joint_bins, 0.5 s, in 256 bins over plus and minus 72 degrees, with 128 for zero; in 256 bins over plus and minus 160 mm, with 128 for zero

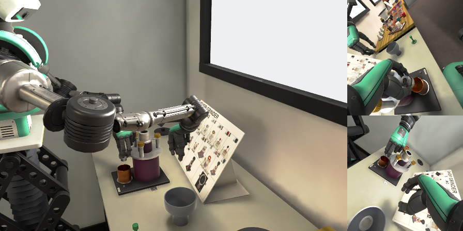R joints 64 53 -74 81 110 -67 -72, 484 -209 202, 0 0 -100, 0 100 0, 30, tips 15 24 124, 24 69 125, 6 70 125, -10 40 66, -22 39 59. L joints 29 38 -58 116 55 -60 -19, 330 0 141, 0 -1 -100, -22 98 -1, 29, tips 15 -23 124, 24 -67 125, 6 -69 125, -10 -43 56, -22 -42 51. Torso joints 370. Base. Camera 172 -972 651, 34 87 -35, 93 -37 -2

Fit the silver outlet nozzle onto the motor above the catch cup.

128 128 128 128 128 128 128 78 128 128 128 128 128 128 128 128 128 128 128 128 128 128 128 131 128 130 132 130 123 131 52 129 121 127 128 129 128 128 129 128 128 130 135 128 130 134 128 128 128 128
